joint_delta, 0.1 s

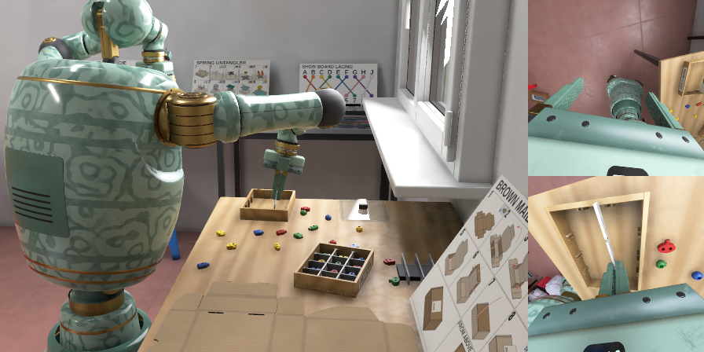R joints 104 38 -109 90 -101 91 -9, 503 -194 49, -24 11 -97, 47 -86 -21, 2. L joints 125 46 -93 103 152 -124 102, 487 219 283, 0 0 -100, 0 -100 0, 110. Torso joints 242. Base. Camera -831 -987 574, 81 51 -29, 53 -85 -1

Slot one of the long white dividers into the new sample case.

R493506507505498493563498 L500500500500500500500500
